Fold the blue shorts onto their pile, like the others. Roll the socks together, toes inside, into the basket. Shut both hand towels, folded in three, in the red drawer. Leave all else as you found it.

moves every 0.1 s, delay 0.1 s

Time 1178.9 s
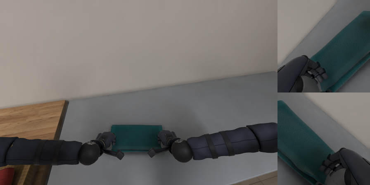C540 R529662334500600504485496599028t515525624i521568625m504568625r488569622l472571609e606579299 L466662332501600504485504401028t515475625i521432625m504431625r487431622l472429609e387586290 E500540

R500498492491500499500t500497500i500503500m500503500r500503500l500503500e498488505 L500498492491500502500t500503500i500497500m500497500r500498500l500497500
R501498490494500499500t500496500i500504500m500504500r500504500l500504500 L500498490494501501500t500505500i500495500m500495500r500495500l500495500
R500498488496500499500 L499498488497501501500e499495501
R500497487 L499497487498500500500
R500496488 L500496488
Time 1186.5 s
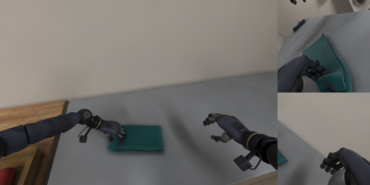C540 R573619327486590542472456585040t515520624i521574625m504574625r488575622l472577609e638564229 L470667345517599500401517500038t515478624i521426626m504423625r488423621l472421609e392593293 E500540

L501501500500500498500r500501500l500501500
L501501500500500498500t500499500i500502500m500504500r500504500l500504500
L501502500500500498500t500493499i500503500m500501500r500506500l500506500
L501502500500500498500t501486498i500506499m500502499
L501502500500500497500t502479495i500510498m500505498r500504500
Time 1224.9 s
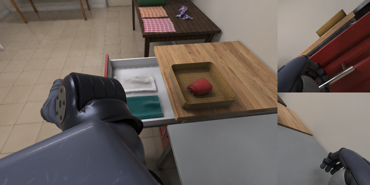C552 R619615213531590532562456564040t515520624i521574625m504574625r488575622l472577609e564560109 L436671379555583510418556485008t515464623i521442624m504439624r487439622l473438609e422612312 E562552

Lr501504498l500502500
hold
hold
L506499501r500502499
L513500501500500499500
L520500502t502484495i500504498r500501500
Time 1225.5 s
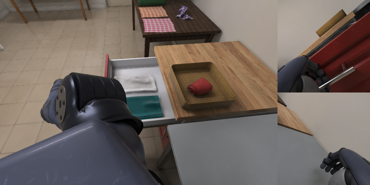C552 R619615213531590532562456564040t515520624i521574625m504574625r488575622l472577609e564560109 L439671379555583510419556485008t515465623i520443624m504441624r488440621l472442609e423613311 E562552

L526500503500500498500m500500501
L530500503501500497500
L532500504501500497500m500501500
L533500504501500497500t502486495i500506498r500502499
L534499504500500497500
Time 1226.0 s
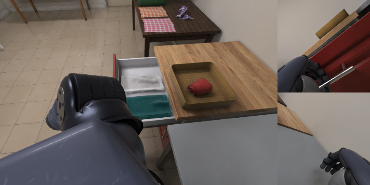C552 R619615213531590532562456564040t515520624i521574625m504574625r488575622l472577609e564560109 L454671381559580511421560486007t515464623i521442624m504440625r488440622l472442609e427618307 E562552

L534499504500500497500
L534500504501500497500e509508495
L534500504501499497500e510508496
L533499504501499497500
L533499504501500497500
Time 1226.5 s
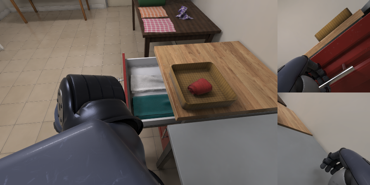C552 R619615213531590532562456564040t515520624i521574625m504574625r488575622l472577609e564560109 L471671383562577512424563486007t515464623i521443624m504440625r487440621l472442609e433623305 E562552

L534500504500500497500
L534499504500500497500m500502499
L533499504501500497500
L533499504501500497500
L534499504501500497500
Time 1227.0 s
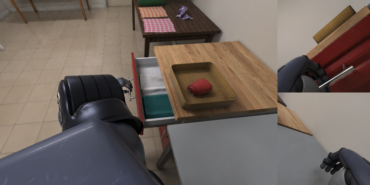C552 R619615213531590532562456564040t515520624i521574625m504574625r488575622l472577609e564560109 L488671384566574512427567486007t515464623i521443624m504441624r487440621l472442609e441628305 E562552

L534499504r500501500
L534499504501500498500
L534499504501500497500
L534499504500499497500r500502499
L533499504500499497500t501486495
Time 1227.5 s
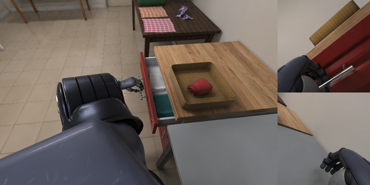C552 R619615213531590532562456564040t515520624i521574625m504574625r488575622l472577609e564560109 L506671386569571513430570487007t515464623i521443624m504441624r487440622l472442609e449632306 E562552

L533499504501500497500
L534499504501500497500
L534499504e516503505
L531499504501500498500e514503505
L527499503501500498500e514503505
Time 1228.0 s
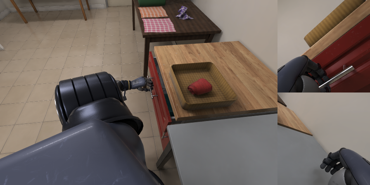C552 R619615213531590532562456564040t515520624i521574625m504574625r488575622l472577609e564560109 L522671388572568513433573488007t515464623i521443624m504441624r487440621l472442609e458634309 E562552

L522499503
L518499502500500499500
L514499502
L512499502
L510499501
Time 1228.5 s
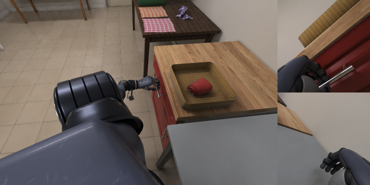C552 R619615213531590532562456564040t515520624i521574625m504574625r488575622l472577609e564560109 L531671389573567513434574488007t515464623i521442624m504441624r487440621l472442609e462634310 E562552

L509499501r500501500
L507499501
L504499501i499508497m501504498l500501500
Lt501488496i499510497r501504499
hold
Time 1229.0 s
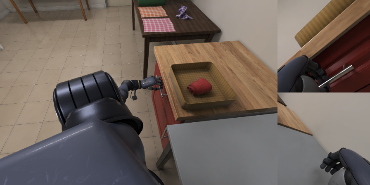C552 R619615213531590532563456564040t515520624i521574625m504574625r488575622l472577609e563560109 L535671389573567513434574488007t515462623i521441625m504439625r487439622l472442609e465634311 E562552

hold
hold
L500499500
L501499500
L502499500
hold
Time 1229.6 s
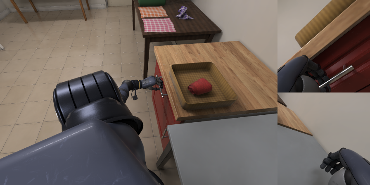C552 R619615213531590532562456564040t515520624i521574625m504574625r488575622l472577609e564560109 L536671390573567513434574488007t515463623i521442625m505440625r488439622l472443609e466634311 E562552

hold
Lt501489497i500506498m500503499r500502499
L499499500t500496499i500502499m500501500r500501500
Lt500501500i500499500m500499500r500499500l500499500
Lt500502500i500498500m500498500r500497500l500497500
Lt500503500i500497500m500496500r500496500l500496500
Lt500503500i500495500m500495500r500495500l500495500
Lt500505500i500494500r500496500l500492500
Ll500492500
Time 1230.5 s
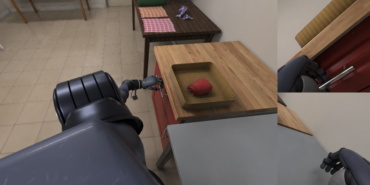C552 R619615213531590532562456564040t515520624i521574625m504574625r488575622l472577609e564560109 L536671390573567513434574488016t515468624i521438625m505436625r488435622l472438609e466634311 E562552

Lt500503500
Lt500505500i500496500m499496500r500497500l500495500
hold
Lm500497501
hold
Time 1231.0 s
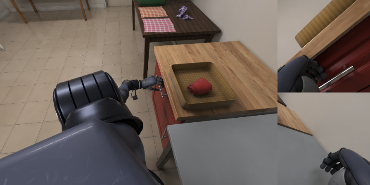C552 R619615213531590532562456564040t515520624i521574625m504574625r488575622l472577609e564560109 L536671390573567513434574488029t515475624i521431625m504431625r488431622l472428609e465634311 E562552

L499500500i500499500m500499500r500499500
L495496499
L490491498t500502501i500498501m500498500r500498500l501498500
L483484497t500502500
L478479496t500503500i500498500m500498500r500498500l500497500
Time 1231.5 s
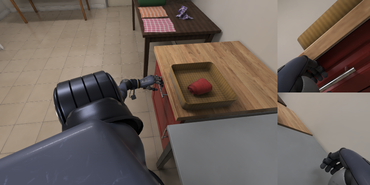C552 R619615213531590532562456564040t515520624i521574625m504574625r488575622l472577609e563560109 L531667389573567513434574488033t515477625i521429626m504429625r487429622l473427609e461634309 E562552

L477477495500500502500
L478477494499500504500t500503500i500497500m500497500r500497500l500497500
L479476493499500505500
L480476491499500506500t500503500i500497500m500497500r500497500l500497500
L481476488498500507500
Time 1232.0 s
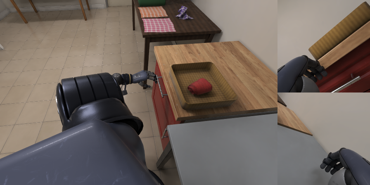C552 R619615213531590532562456564040t515520624i521574625m504574625r488575622l472577609e564560109 L519654385567573513428568487040t515480624i521426626m504426625r487425622l472423609e448632304 E562552

L481477486498500507500t500503500i500497500m500497500r500497499l500497500
L482476485499500506500e471487490
L483476484499500506500t500503500i500497500m500497500r500497500l500497500e472486491
L484476482498500507500e475487490
L485477481498500507500t501502500i500498500m500498500r500498500e477487490
